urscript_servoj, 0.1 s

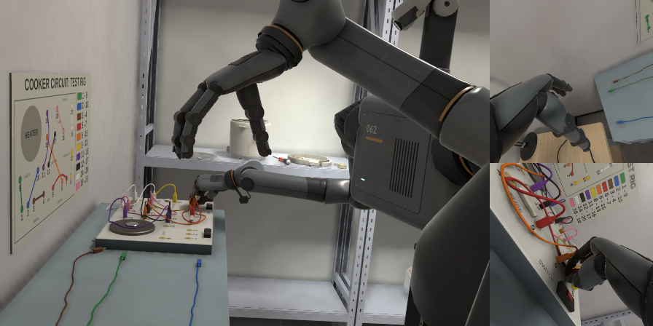R joints -36 29 37 107 35 -26 -21, 315 -718 45, 25 -55 -80, 91 -14 39, 0, tips 10 41 122, 24 56 124, 6 45 63, -14 43 56. L joints 63 71 -31 124 71 -97 60, 548 183 372, 0 0 -100, -100 0 0, 96, tips 17 13 122, 29 -106 123, 6 -107 125, -18 -107 121. Torso joints 689. Base. Camera 768 811 468, -37 -91 -17, -93 36 8
servoj([-0.6241, 0.5039, 0.6396, 1.8701, 0.6088, -0.4552, -0.3627]) # right
rq_move(255) # right
set_thumb([0.010, 0.041, 0.122]) # right
set_index([0.024, 0.056, 0.124]) # right
set_middle([0.006, 0.045, 0.063]) # right
set_ring([-0.014, 0.043, 0.056]) # right
servoj([1.1080, 1.2323, -0.5397, 2.1703, 1.2417, -1.6938, 1.0506]) # left
rq_move(0) # left
set_thumb([0.017, 0.013, 0.122]) # left
set_index([0.029, -0.106, 0.123]) # left
set_middle([0.006, -0.107, 0.125]) # left
set_ring([-0.018, -0.107, 0.121]) # left
set_torso([0.689])
set_base([0.000, 0.000, 0.0000])

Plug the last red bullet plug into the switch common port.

servoj([-0.6241, 0.5047, 0.6392, 1.8691, 0.6088, -0.4555, -0.3632]) # right
set_thumb([0.019, 0.062, 0.113]) # right
set_index([0.022, 0.031, 0.112]) # right
set_ring([-0.013, 0.043, 0.056]) # right
servoj([1.1079, 1.2326, -0.5396, 2.1711, 1.2417, -1.6941, 1.0512]) # left
set_base([0.000, 0.000, 0.0001])
